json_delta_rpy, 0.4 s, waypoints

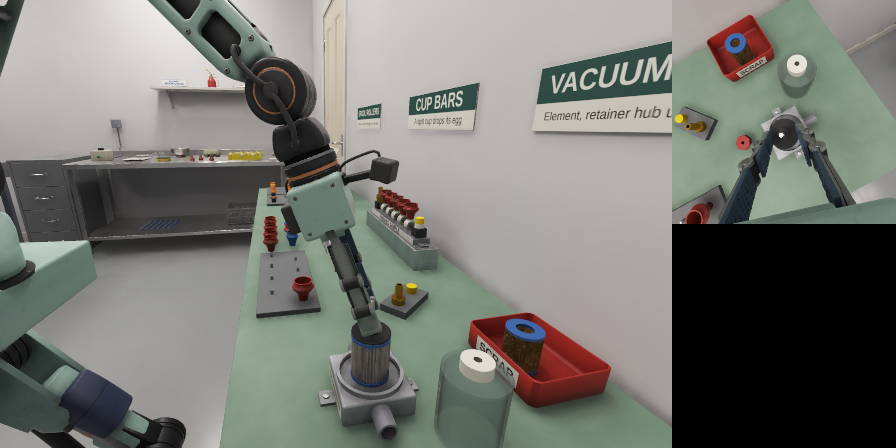R 575 -94 140, 35 -6 -94, -17 -98 0, 41. Camera 490 -461 366, 12 95 -29, 99 -12 0

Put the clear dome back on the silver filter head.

{"arm": {"position": {"x": 58.1, "y": -38.4, "z": 29.7}, "rotation": {"roll": 0.0, "pitch": 0.0, "yaw": -2.3}, "grip": 0.44}}
